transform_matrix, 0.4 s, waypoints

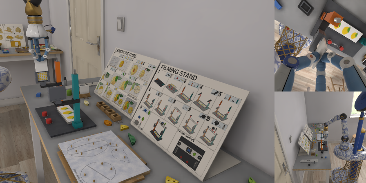R 345 -185 260, 3 -1 -100, 1 -100 1, 0, tips 0 -9 147, 6 5 146, -5 5 146. Base. Camera 167 -1270 476, 51 79 -33, 85 -53 4
matrix: 1.000 0.012 0.027 0.345 0.012 -1.000 -0.010 -0.185 0.027 0.010 -1.000 0.260; gripper: 0.000; thumb: 0.000 -0.009 0.147; index: 0.006 0.005 0.146; middle: -0.005 0.005 0.146
base: 0.000 0.000 0.000

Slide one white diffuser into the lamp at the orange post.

matrix: 1.000 0.013 0.028 0.346 0.013 -1.000 -0.008 -0.185 0.028 0.009 -1.000 0.256; gripper: 0.016; thumb: 0.000 0.011 0.135; index: -0.016 -0.009 0.129; middle: 0.016 -0.009 0.129
